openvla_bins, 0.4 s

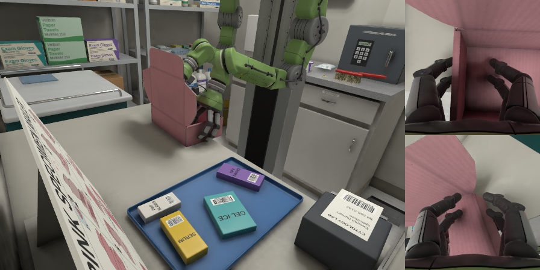R -148 -156 930, -59 75 -30, -32 12 94, 38, tips 19 -27 147, 18 27 147, -18 35 149, -18 -29 147. L -20 -8 823, -40 91 11, -63 -36 68, 60, tips 18 38 146, 18 -38 146, -18 -38 147, -18 38 146. Base. Camera 1279, 5 -89 -46

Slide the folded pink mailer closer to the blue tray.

129 138 128 159 98 144 65 127 128 128 128 127 128 128 125 127 128 128 128 128 128 128 128 128 128 121 128 128 128 128 128 128 128 128 128 128 129 127 128 128 128
